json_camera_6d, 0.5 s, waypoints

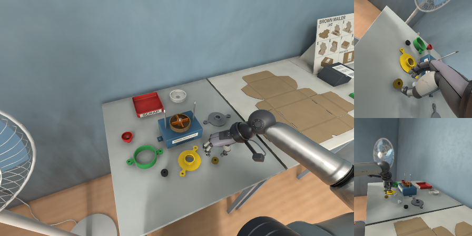R 139 127 597, 1 67 74, -99 -12 11, 35, tips 13 16 105, 20 63 106, 5 63 106, -8 34 55. Base. Head -22 48. Camera 581, 0 -67 -74
{"arm": {"position": [0.139, 0.127, 0.597], "rotation": [-0.161, 0.733, -0.661, -0.987, -0.115, 0.112], "gripper": 0.035, "thumb": [0.013, 0.016, 0.105], "index": [0.020, 0.063, 0.106], "middle": [0.005, 0.063, 0.106], "ring": [-0.008, 0.034, 0.055]}, "base": [0.000, 0.000, 0.000], "head": [-0.390, 0.832]}

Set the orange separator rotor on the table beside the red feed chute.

{"arm": {"position": [0.035, 0.005, 0.622], "rotation": [-0.357, 0.694, -0.625, -0.934, -0.262, 0.242], "gripper": 0.035, "thumb": [0.013, 0.015, 0.105], "index": [0.020, 0.064, 0.106], "middle": [0.005, 0.063, 0.106], "ring": [-0.008, 0.034, 0.055]}, "base": [0.000, 0.000, 0.000], "head": [-0.388, 0.832]}
